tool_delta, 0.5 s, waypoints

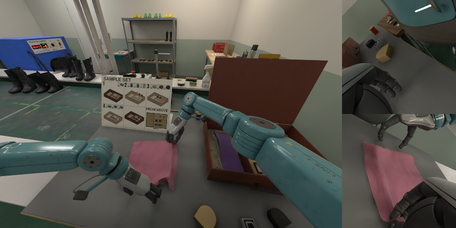R 23 464 383, 0 100 0, -83 0 -56, 0, tips 16 43 122, 21 56 124, 4 59 124. L -100 466 145, 0 100 0, -98 0 21, 74, tips 15 -3 124, 21 -92 126, 4 -92 125. Base. Head 0 37. Camera 489, 0 60 80, 100 0 0

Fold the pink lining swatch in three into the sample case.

R500500500500500500500t500507497i499496498m500498498 L493489468500500500486t500492500i500506500m500505500 E500500
